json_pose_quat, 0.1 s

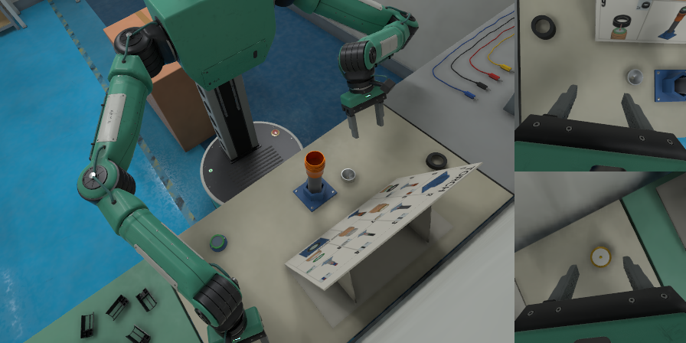R 841 -390 56, 40 -8 -91, -21 -98 -1, 72. L 543 198 120, 42 -5 -91, -11 -99 0, 73. Base. Camera 946 -290 868, -52 17 -84, 51 85 -15
{"right": {"position": [0.841, -0.390, 0.056], "rotation": [0.018, 0.972, -0.102, 0.210], "gripper": 0.072}, "left": {"position": [0.543, 0.198, 0.120], "rotation": [0.012, 0.975, -0.053, 0.215], "gripper": 0.073}, "base": [0.000, 0.000, 0.000]}

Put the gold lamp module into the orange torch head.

{"right": {"position": [0.848, -0.393, 0.053], "rotation": [0.015, 0.971, -0.093, 0.222]}}
